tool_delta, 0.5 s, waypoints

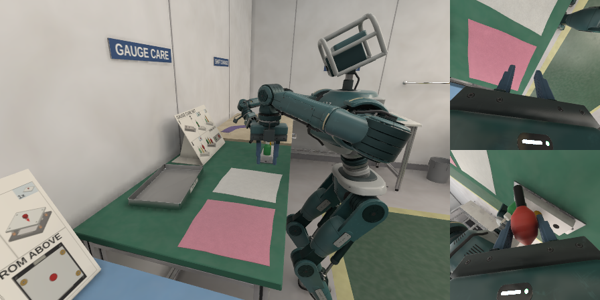R 186 347 1262, 37 73 -58, -10 65 75, 48. L 133 273 671, -1 100 1, 99 1 -14, 41. Base. Camera 1324, 0 33 94, 100 1 0

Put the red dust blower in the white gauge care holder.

R451504498513496567490 L500500500 B500500500
